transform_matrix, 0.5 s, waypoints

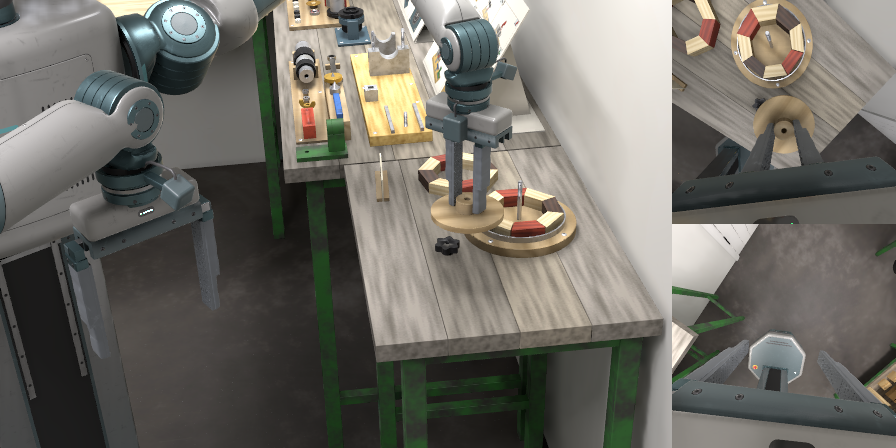R 442 -8 1080, 0 0 -100, 0 -100 0, 128. L 286 604 935, 0 -1 -100, 97 23 0, 34. Base. Camera 1359 -376 1760, -71 48 -51, 59 81 -6
right matrix: 1.000 0.000 -0.002 0.442 0.000 -1.000 -0.002 -0.008 -0.002 0.002 -1.000 1.080; gripper: 0.128
left matrix: -0.228 0.974 -0.002 0.286 0.974 0.228 -0.007 0.604 -0.007 -0.004 -1.000 0.935; gripper: 0.034
base: 0.000 0.000 0.000

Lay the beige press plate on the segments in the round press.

right matrix: 1.000 0.000 -0.001 0.442 0.000 -1.000 -0.001 -0.008 -0.001 0.001 -1.000 1.080
left matrix: -0.228 0.974 -0.002 0.244 0.974 0.228 0.000 0.765 0.001 -0.002 -1.000 0.928; gripper: 0.024
